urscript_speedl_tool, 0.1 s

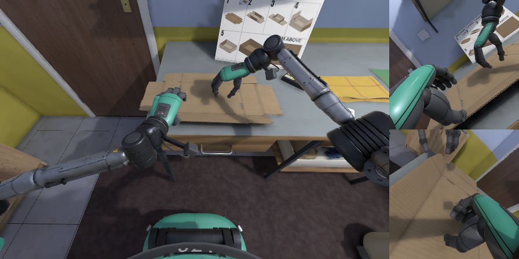R 117 401 448, -13 99 1, -99 -13 9, 36, tips 14 21 124, 21 73 126, 4 72 125, -12 73 122, -28 75 110. L -48 355 325, 15 78 61, -20 62 -76, 57, tips 15 -10 124, 21 -82 125, 4 -83 125, -13 -84 122, -28 -85 109. Base. Head 0 44. Camera 1218, 0 83 56, 100 0 0

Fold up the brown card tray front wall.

speedl(in_tool([-0.008, 0.022, -0.008, 0.00, 0.00, 0.00]), a=5) # right
rq_move(142) # right
set_thumb([0.004, -0.045, 0.001]) # right
set_index([-0.002, 0.044, 0.000]) # right
set_middle([-0.001, 0.035, 0.000]) # right
set_ring([0.000, 0.038, 0.000]) # right
set_little([0.000, 0.046, 0.000]) # right
speedl(in_tool([0.003, 0.029, -0.018, 0.01, 0.05, 0.06]), a=5) # left
rq_move(104) # left
set_thumb([0.000, 0.000, 0.000]) # left
set_index([0.000, 0.000, 0.000]) # left
set_middle([0.000, 0.000, 0.000]) # left
set_ring([0.000, 0.000, 0.000]) # left
set_little([0.000, 0.000, 0.000]) # left
set_base([0.000, 0.000, 0.00])
set_head([0.00, 0.00])
